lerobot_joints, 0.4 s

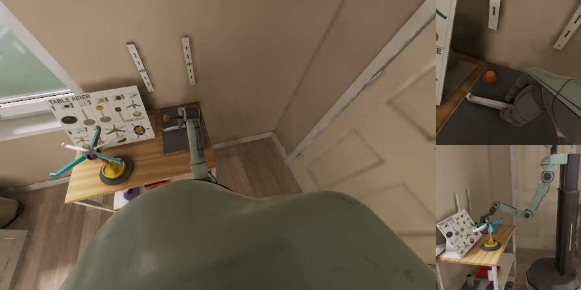R joints 18 21 91 14 -74 12, 716 -119 40, 12 32 -94, 92 -39 -1, 9, tips 20 36 148, 21 76 150, 8 52 90, -14 48 79. Torso joints 548. Base. Camera 89 -33 772, 45 -25 -86, -49 -87 0
{"j1.pos": 18.4, "j2.pos": 21.3, "j3.pos": 90.8, "j4.pos": 13.9, "j5.pos": -73.6, "j6.pos": 11.9, "grip.pos": 8, "thumb_x.pos": 19.8, "thumb_y.pos": 36.2, "thumb_z.pos": 148.1, "index_x.pos": 21.0, "index_y.pos": 76.3, "index_z.pos": 150.0, "middle_x.pos": 7.8, "middle_y.pos": 52.0, "middle_z.pos": 89.7, "ring_x.pos": -13.5, "ring_y.pos": 48.2, "ring_z.pos": 79.3, "t1.pos": 547.7, "forward.pos": 0.0, "left.pos": 0.0, "turn_left.pos": 0.0}

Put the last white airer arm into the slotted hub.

{"j1.pos": 18.4, "j2.pos": 20.9, "j3.pos": 89.9, "j4.pos": 13.9, "j5.pos": -72.2, "j6.pos": 11.7, "grip.pos": 7, "thumb_x.pos": 19.9, "thumb_y.pos": 37.2, "thumb_z.pos": 148.1, "index_x.pos": 21.0, "index_y.pos": 74.7, "index_z.pos": 149.9, "middle_x.pos": 7.8, "middle_y.pos": 52.1, "middle_z.pos": 89.9, "ring_x.pos": -13.5, "ring_y.pos": 48.7, "ring_z.pos": 79.0, "t1.pos": 547.7, "forward.pos": 0.0, "left.pos": 0.0, "turn_left.pos": 0.0}
